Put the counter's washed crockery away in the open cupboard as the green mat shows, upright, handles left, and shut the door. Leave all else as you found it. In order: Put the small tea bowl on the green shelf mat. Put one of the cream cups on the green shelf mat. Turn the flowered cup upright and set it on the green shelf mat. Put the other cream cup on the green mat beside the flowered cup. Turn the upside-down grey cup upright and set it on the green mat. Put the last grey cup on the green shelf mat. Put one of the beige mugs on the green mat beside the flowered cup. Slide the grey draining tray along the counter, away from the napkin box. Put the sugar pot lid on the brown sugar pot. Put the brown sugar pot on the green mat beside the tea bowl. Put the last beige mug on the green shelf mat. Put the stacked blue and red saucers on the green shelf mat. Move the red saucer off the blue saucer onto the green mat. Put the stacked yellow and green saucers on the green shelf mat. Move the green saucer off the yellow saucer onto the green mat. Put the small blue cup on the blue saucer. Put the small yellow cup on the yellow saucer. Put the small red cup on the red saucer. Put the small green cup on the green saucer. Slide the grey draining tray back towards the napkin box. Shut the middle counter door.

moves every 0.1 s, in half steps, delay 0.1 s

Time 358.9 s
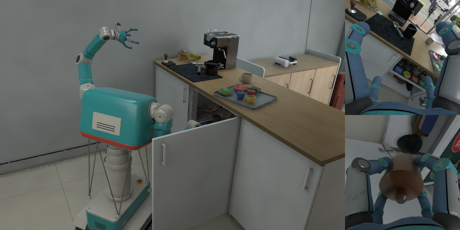C526 R563772684543587525590455501048t500470623i531500623m500531623r468500623e495768634 L435613780579524556532405496120t500567623i566500623m500434623r433500623e348653770

Ri481503493r520503493
Ri481503493r520503493
Ri481503493r520503493
Ri481503493r520503493
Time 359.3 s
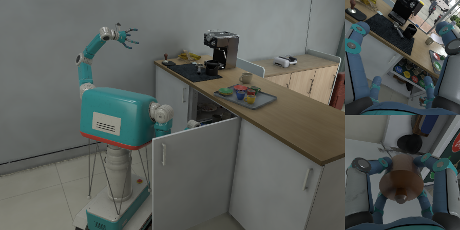C526 R563772684543587525589455501048t500470623i531500623m500531623r468500623e495768634 L435613780579524556532405496120t500567623i566500623m500434623r433500623e348653770

Ri481503493r520503493 B503500498
Ri481503493r520503493 B511500494
R501498501i481503493r520503493 B521500488
Ri481503493r520503493 B530499479
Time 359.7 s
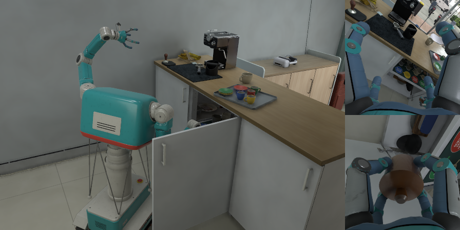C526 R564771686543587525589455501048t500470623i531500623m500531623r468500623e496768636 L436612781579524556531405496120t500567623i566500623m500434623r433500623e348653772

R501498499i481503493r520503493 L503498500 B539498472
Ri481503493r520503493 B548497471
Ri481503493r520503493 B555497470
Ri481503493r520503493 B560496468
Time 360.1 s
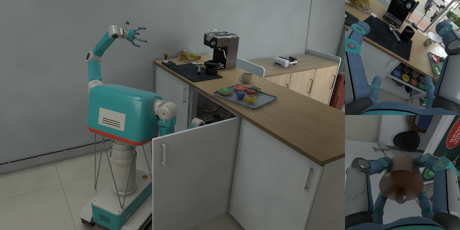C526 R573772691545587522589455495048t500470623i531500623m500531623r468500623e502768645 L452613795583524551531405494120t500567623i566500623m500434623r433500623e364653792

Ri481503493r520503493 B565495469
R500498500i481503493r520503493 B569494470
Ri481503493r520503493 B569494472
Ri481503493r520503493 B569493476
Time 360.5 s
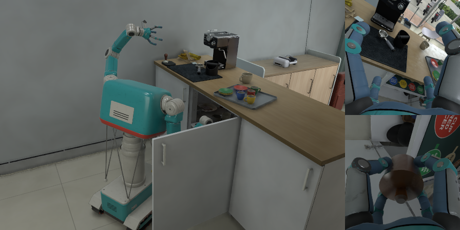C526 R590772698547587516588455482048t500470623i531500623m500531623r468500623e515768664 L485613818589524539530405490120t500567623i566500623m500434623r433500623e402653831

Ri481503493r520503493 B566493481
R499496501i481503493r520503493 L497496500 B563493487
Ri481503493r520503493 B557492491
R499496499i481503493r520503493 B551492494
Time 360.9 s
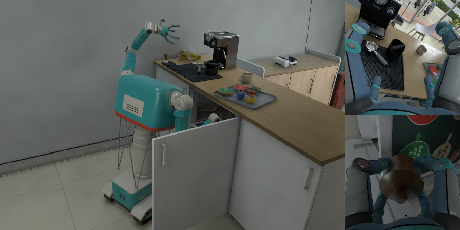C526 R605772703548587511586455473048t500470623i531500623m500531623r468500623e525768676 L513613834593524529529405487120t500567623i566500623m500434623r433500623e427653851

Ri481503493r520503493 B542492499
Ri481503493r520503493 B534491503
Ri481503493r520503493 B524491508
Ri481503493r520503493 B514490514
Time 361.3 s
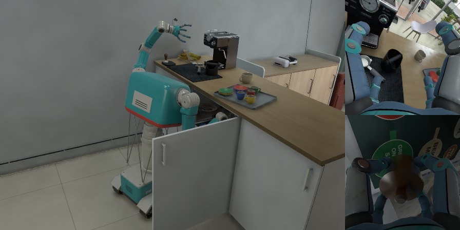C526 R617772707549587507583455467048t500470623i531500623m500531623r468500623e535768686 L534613844594524522528405485120t500567623i566500623m500434623r433500623e450653868

Ri481503493r520503493
Ri481503493r520503493
Ri481503493r520503493
Ri481503493r520503493
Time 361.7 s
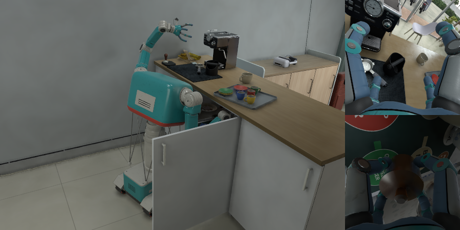C526 R621771714549587508584455469048t500470623i531500623m500531623r468500623e539768690 L534612848594524525528405485120t500567623i566500623m500434623r433500623e449652870

Ri481503493r520503493
Ri481503493r520503493
Ri481503493r520503493
Ri481503493r520503493 L499498499
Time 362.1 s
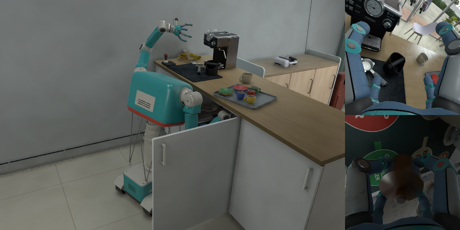C526 R620772713549587508584455469048t500470623i531500623m500531623r468500623e539768690 L534613848594524525528405485120t500567623i566500623m500434623r433500623e449653870

Ri481503493r520503493
Ri481503493r520503493
R503496500i481503493r520503493 B500500500
R517498503499500504500i481503493r520503493
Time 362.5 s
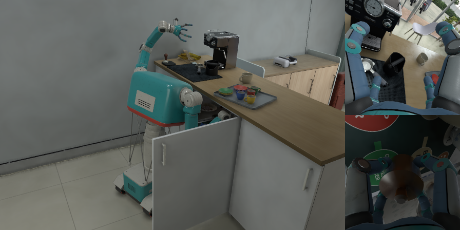C526 R620772713549587508584455469048t500470623i531500623m500531623r468500623e539768690 L534613848594524525528405485120t500567623i566500623m500434623r433500623e449653870

R538500506499500510500i481503493r520503493
R555500509499500516500i481503493r520503493
R567502512496500518500i481503493r520503493
R575504514495500520500i481503493r520503493
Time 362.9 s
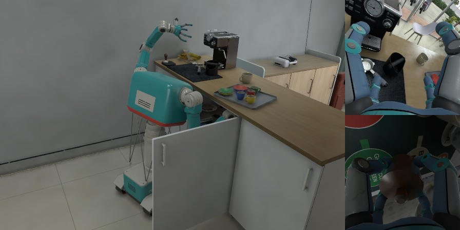C526 R628772715543590508587461470048t500470623i531500623m500531623r468500623e550768692 L534613848594524525528405485120t500567623i566500623m500434623r433500623e449653870

R578502514496500521500i481503493r520503493
R579500513498500520500i481503493r520503493
R579502513498502520500i481503493r520503493
R579502513496502521500i481503493r520503493
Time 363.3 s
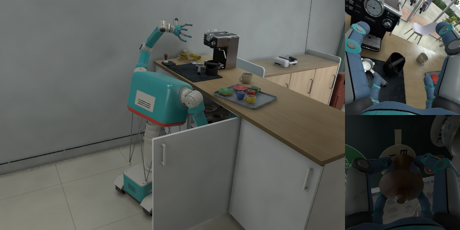C526 R644774718528596505592474471048t500470623i531500623m500531623r468500623e571762698 L534613848594524525528405485120t500567623i566500623m500434623r433500623e449653870

R579502513496500521500i481503493r520503493
R575504511496500521500i481503493r520503493
R567504512498500520500i481503493r520503493
R552506509497500517500i481503493r520503493
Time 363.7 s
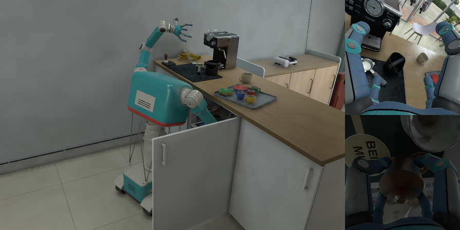C526 R661776721512599502595489471048t500470623i531500623m500531623r468500623e589750703 L534613848594524525528405485120t500567623i566500623m500434623r433500623e449653870

R534510505497500514500i481503493r520503493
R518512501499500510500i481503493r520503493
R508510500500500506500i481503494r520503493
R503508500i481503494r520503493
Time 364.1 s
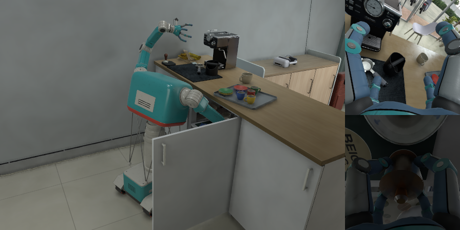C526 R669778722501600500596499471048t500470623i531500623m500531623r468500623e599740706 L534613848594524525528405485120t500567623i566500623m500434623r433500623e449653870

R500506500i481503493r520503493
Ri481503493r520503493
Ri481503493r520503493
Ri481503493r520503493
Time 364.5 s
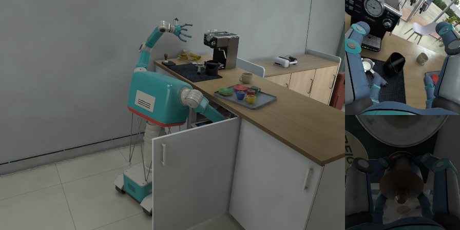C526 R670780722500600501596500471048t500470623i531500623m500531623r468500623e600740707 L534613848594524525528405485120t500567623i566500623m500434623r433500623e449653870

Ri481503493r520503493
Ri481503493r520503493
R499500499i481503493r520503493
R499502499i481503493r520503493
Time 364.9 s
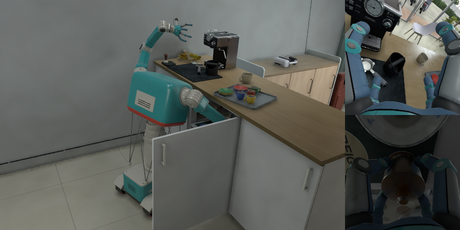C526 R670780722500600501596500471048t500470623i531500623m500531623r468500623e600740707 L534613848594524525528405485120t500567623i566500623m500434623r433500623e449653870

R499496499i481503493r520503493
Ri481503493r520503493
Ri481504493r520504493
Ri481504493r520504493
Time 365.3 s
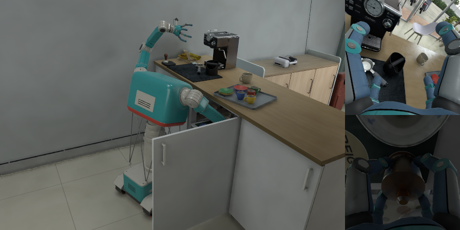C526 R669780722500600501596500471048t500470623i531500623m500531623r468500623e600740706 L534613848594524525528405485120t500567623i566500623m500434623r433500623e449653870

Ri481504493r520504493
Ri481504493r520504493
Ri482503494m499481494r519503494
Rt500506498i491502498m500490498r509502498
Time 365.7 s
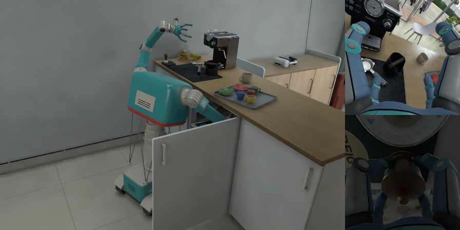C526 R669780722500600501596500471048t500470623i531500623m500531623r468500623e600740706 L534613848594524525528405485120t500567623i566500623m500434623r433500623e449653870

Rt500499500i500500501m500500501r500500501
Rt500498500i502500500m500501500r498500500
R500498500t500497500i503500500m500503500r497500500
Rt500497500i503500499m500504499r497500499
Rt500491500i508500500m500509500r492500500
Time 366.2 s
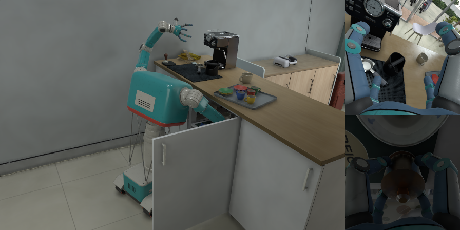C526 R669780722500600501596500471052t500467623i533500623m500533623r466500623e600740706 L534613848594524525528405485120t500567623i566500623m500434623r433500623e449653870

Rm500507500r493500500
hold
Ri503500500
hold
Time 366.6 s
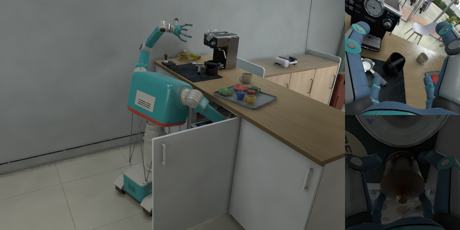C526 R670780722500600501596500471068t500459623i540500623m500541623r459500623e600740707 L534613848594524525528405485120t500567623i566500623m500434623r433500623e449653870

R499496499499500496500m500501500
R499492499500500489500
R496488499504500482500
R494486500505500474500
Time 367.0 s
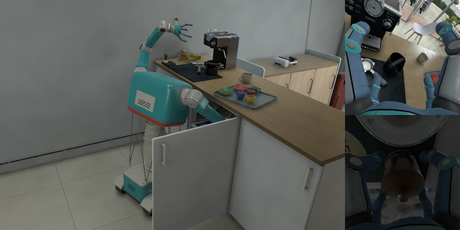C526 R670779722508600501595493471069t500459623i541500623m500541623r459500623e597743705 L534613848594524525528405485120t500567623i566500623m500434623r433500623e449653870

R493486499505500469500
R493484499507500467500
R491482497507500467500
R489482497505500466500
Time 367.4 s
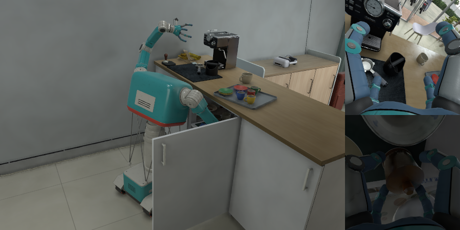C526 R669777722528596505592475470069t500459623i541500623m500541623r459500623e590750703 L534613848594524525528405485120t500567623i566500623m500434623r433500623e449653870

R479484496505500469500
R466484495505500474500
R455484492502500480500
R443484490503500486500
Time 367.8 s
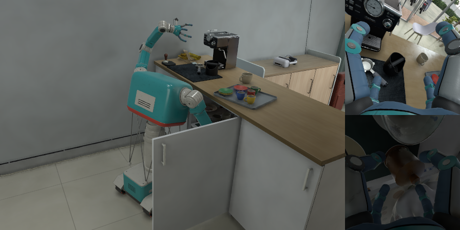C526 R664773721548588508585457469069t500459623i541500623m500541623r459500623e578758699 L534613848594524525528405485120t500567623i566500623m500434623r433500623e449653870

R443486490501500490500
R450490491501500493500
R467492493
R486496497
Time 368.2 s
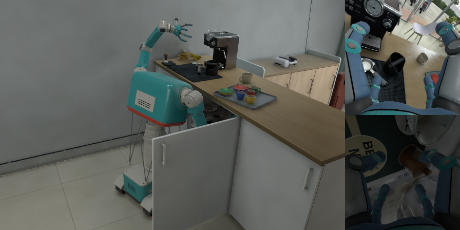C526 R653771719554584509581451468069t500459623i541500623m500541623r459500623e566764696 L534613848594524525528405485120t500567623i566500623m500434623r433500623e449653870

hold
hold
hold
B497500501
B489500504
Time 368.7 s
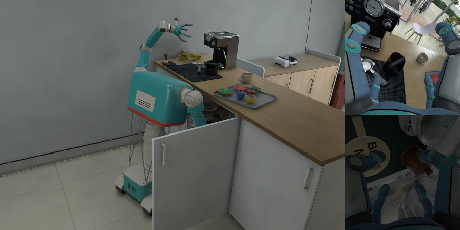C526 R652771719554584509581451468069t500459623i541500623m500541623r459500623e565764696 L534613848594524525528405485120t500567623i566500623m500434623r433500623e449653870

B479500509
B469500513
B460500518
B452500522
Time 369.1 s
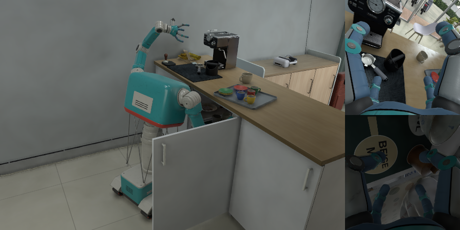C526 R647771717553584510582451470069t500459623i541500623m500541623r459500623e560764691 L526613843593524527529405486120t500567623i566500623m500434623r433500623e440653863

R500496500 B444501526
L497496497 B438501529
R497496500 B434501534
L497498500 B432501538
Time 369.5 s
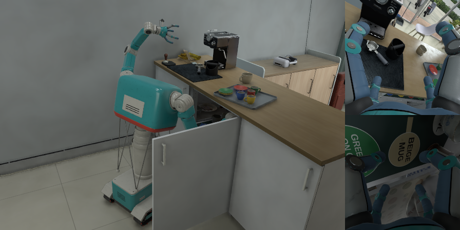C526 R632771709553584513584451475069t500459623i541500623m500541623r459500623e547764679 L505613828592524532529405487120t500567623i566500623m500434623r433500623e418653844

B432501540
L499498499 B433501543
B438501543
R501498501 B442501545
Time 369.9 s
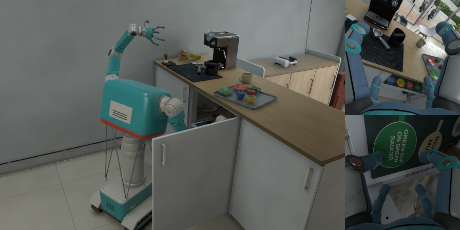C526 R612771696552584517585451481069t500459623i541500623m500541623r459500623e528764658 L476613806589524539530405490120t500567623i566500623m500434623r433500623e386653812

B448501544
B456501542
B465502539
B476502534
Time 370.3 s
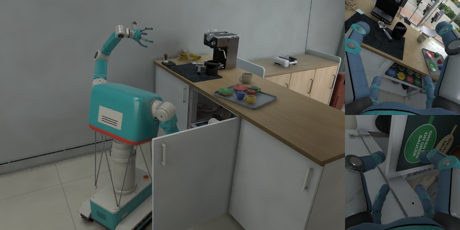C526 R601771690551584519586451485069t500459623i541500623m500541623r459500623e520764649 L459613792587524543530405491120t500567623i566500623m500434623r433500623e371653796

B487503532
R500498500 B492503525
B486503521
B472503526
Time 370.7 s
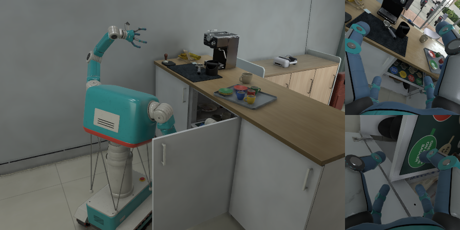C526 R595771691550584522587451490069t500459623i541500623m500541623r459500623e516764645 L449613787585524547531405493120t500567623i566500623m500434623r433500623e361653785

B459502539
R497494500 B452500549
B451500552
B456501548
